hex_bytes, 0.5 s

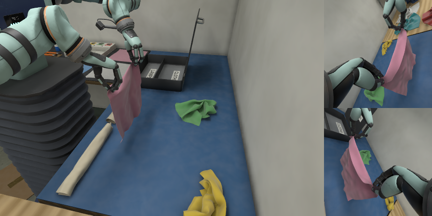R -152 270 483, 1 100 0, 97 -1 26, 0, tips 13 37 102, 17 48 104, 3 46 104. L -101 271 674, 0 100 0, -71 0 70, 0, tips 13 -35 103, 18 -47 105, 3 -45 104. Base. Camera 527, 0 58 81, 100 0 0

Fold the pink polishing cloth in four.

8217CC92B800800800FFF80080080080080080080080080081E83B931800800800FFF800800800800800800800800800800800800
